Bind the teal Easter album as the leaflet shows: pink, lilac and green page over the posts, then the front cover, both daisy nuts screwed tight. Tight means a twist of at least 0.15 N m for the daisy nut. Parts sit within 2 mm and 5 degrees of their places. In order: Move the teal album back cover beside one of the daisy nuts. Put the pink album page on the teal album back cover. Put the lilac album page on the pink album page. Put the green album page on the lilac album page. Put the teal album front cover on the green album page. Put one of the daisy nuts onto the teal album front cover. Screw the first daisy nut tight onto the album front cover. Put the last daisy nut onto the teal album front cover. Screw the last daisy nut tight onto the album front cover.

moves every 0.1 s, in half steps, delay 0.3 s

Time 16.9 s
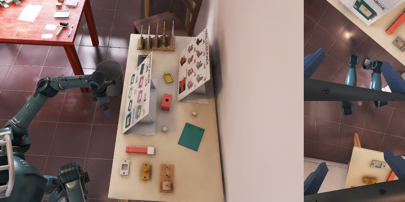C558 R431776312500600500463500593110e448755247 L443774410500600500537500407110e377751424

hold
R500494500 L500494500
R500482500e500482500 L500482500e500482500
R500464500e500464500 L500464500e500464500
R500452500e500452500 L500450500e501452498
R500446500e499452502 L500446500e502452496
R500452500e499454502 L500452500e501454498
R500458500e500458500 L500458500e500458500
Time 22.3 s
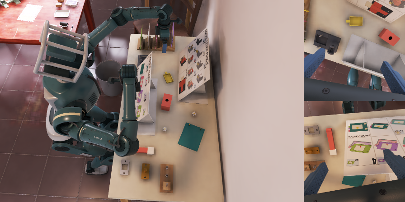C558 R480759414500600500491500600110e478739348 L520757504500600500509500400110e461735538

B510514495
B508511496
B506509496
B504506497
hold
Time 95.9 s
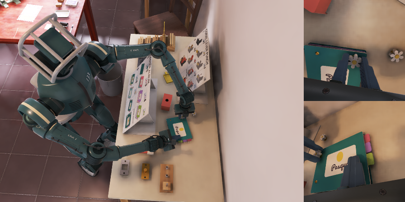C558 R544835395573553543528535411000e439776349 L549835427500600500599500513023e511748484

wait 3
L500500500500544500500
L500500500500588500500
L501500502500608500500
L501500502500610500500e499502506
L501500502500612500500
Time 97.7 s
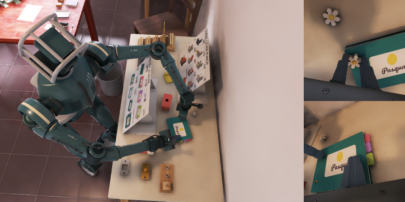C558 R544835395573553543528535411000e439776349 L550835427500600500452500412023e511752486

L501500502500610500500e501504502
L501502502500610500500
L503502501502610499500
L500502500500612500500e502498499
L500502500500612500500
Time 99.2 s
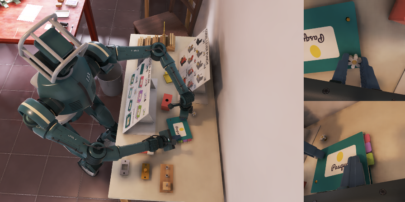C558 R544835395573553543528535411000e439776349 L550835427500600500526500597023e511755487

hold
hold
L500502500500500500510
L500502500500500500509
hold
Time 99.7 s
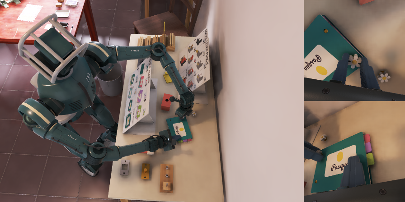C558 R544835395573553543528535411000e439776349 L550835427500600500569500572023e511755487

L502500499
L502500499500492500505
L502500499500452500500
L500500500500410500500
L500500500500390500500e500494500
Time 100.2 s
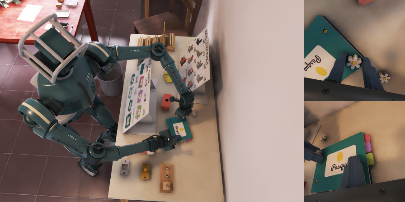C558 R544835395573553543528535411000e439776349 L550835428500600500569500572032e511755487

L500502500500386500500
L501500497500384500500
L500500500500384500500e500494500
L500500500500384500500
L500500500500386500500
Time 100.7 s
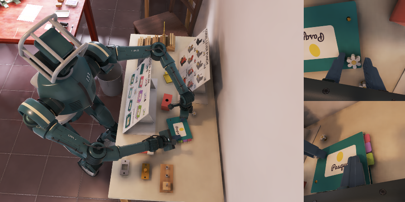C558 R544835395573553543528535411000e439776349 L550835427500600500502500600037e511755487

L500502500500386500500e500494500
L501502502500384500500
L502500499500384500500
L502500499500386500500e502494496
L500500500500384500500
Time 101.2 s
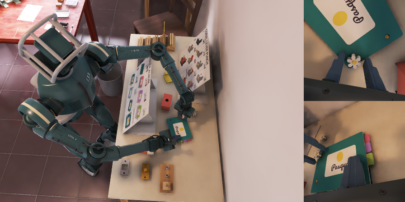C558 R544835395573553543528535411000e439776349 L550835428500600500415500553037e511754487

L500500500500384500500e501494497
L500502500500384500500
L502500499500386500500e499492494
L500502500500386500500
L500500500498384501500
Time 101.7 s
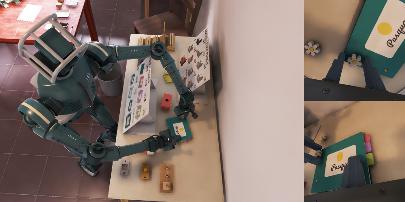C558 R544835395573553543528535411000e439776349 L550835428500600500417500444037e511752486

Re502500499 L499502498498384501500e501494497
L500500500500384500500
L502500499500386500500
L500500500500384500500e499492498
L500502500500384500500
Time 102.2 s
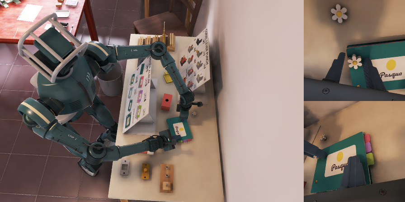C558 R544835395573553543528535411000e439776349 L550836428500600500507500400037e511751485

L500500500500388500500
L501500502500406500500e501492494
L500500500500428500500
L501500497499460498500
L500502500500486500500
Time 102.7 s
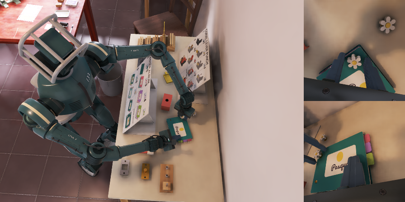C558 R544835395573553543528535411000e439776349 L550835427500600500584500446037e511750485

L501500502500498500500
L500500500500500500478
hold
hold
hold
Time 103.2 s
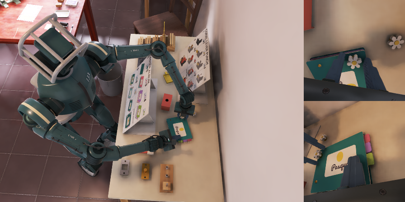C558 R544835395573553543528535411000e439776349 L550835428500600500597500477037e511749484

hold
hold
L502502499500508500500
L502502499500544500500
L502502499500586500500
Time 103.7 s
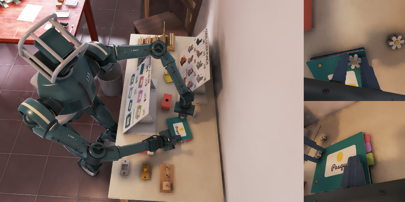C558 R544835395573553543528535411000e439776349 L550835428500600500597500477023e511749485

L500502500500606500500e499502503
L500502500500612500500
L500502500500612500500
L501502502500612500500
L501502502502612499500e500502500
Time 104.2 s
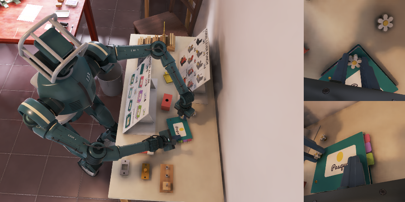C558 R544835395573553543528535411000e439776349 L550835427500600500567499426023e511750485

L500502500502612499500
L500502500500612500500
L501502502501612502500
L501502502503612501500e502504499
L501502502502610499500
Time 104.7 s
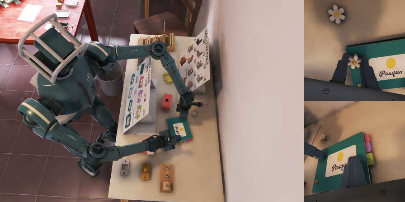C558 R544835395573553543528535411000e439776349 L550835427501600499472500404023e511751486

L501502502502612499500e501500502
L501502502502612499500
L501502502502612499500
L501502502502612499500e502498499
L501502502502612499500
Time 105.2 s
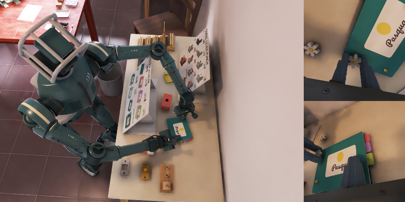C558 R544835395573553543528535411000e439776349 L550835427500600499402500482023e511753487

L501502502502610499500
L501502502502610499500
L501502502502612499500e500502500
L501502502500612500500
L501502502500612500500
